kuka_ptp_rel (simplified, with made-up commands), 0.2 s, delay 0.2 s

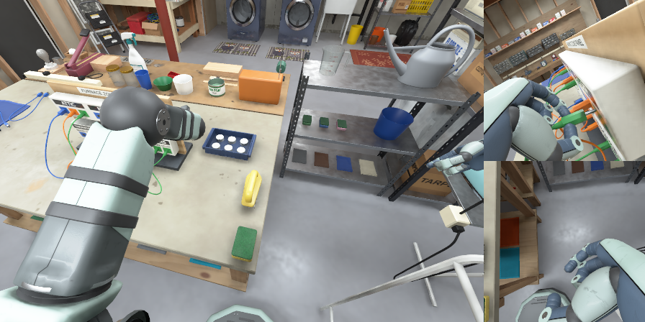R joints 160 23 -28 91 -35 -60 51, 465 -334 348, -20 79 -58, 59 -38 -72, 20, tips 14 17 90, 14 62 91, 5 37 63, -8 34 55. L joints 118 -1 0 78 58 -2 73, 623 423 216, 44 38 -81, 3 -91 -41, 2, tips 14 -27 90, 17 -47 92, 6 -38 53, -9 -36 47. Torso joints 828. Base. Head 10 49. Camera 131 12 679, 65 11 -75, 17 -99 0

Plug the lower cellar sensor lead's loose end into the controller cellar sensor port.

R: GRIP(20.1)
L: PTP_REL {A1 -0.33, A2 0.21, A3 -0.18, A4 -0.37, A5 -0.22, A6 0.12, A7 -0.12}
L: GRIP(0.0)
